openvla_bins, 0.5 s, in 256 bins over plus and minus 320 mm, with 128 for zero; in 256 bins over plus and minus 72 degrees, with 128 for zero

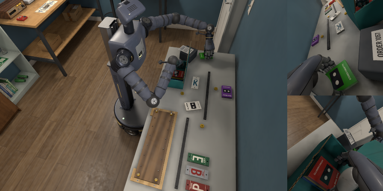R 270 -200 1448, 27 62 73, 28 -78 56, 86, tips 15 -4 124, 21 97 125, 4 97 125, -13 98 121, -28 98 106. L 549 -359 1595, 8 60 80, 3 -80 60, 65, tips 16 -7 124, 21 -87 125, 4 -87 125, -12 -87 122, -27 -84 109. Base. Camera 1135, -8 -60 -80

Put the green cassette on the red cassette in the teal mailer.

127 118 114 128 128 128 121 128 137 128 128 119 128 128 119 128 128 119 128 128 120 129 125 99 90 128 128 128 133 128 128 128 128 128 128 128 128 128 128 128 128 128 128 128 128 128 128
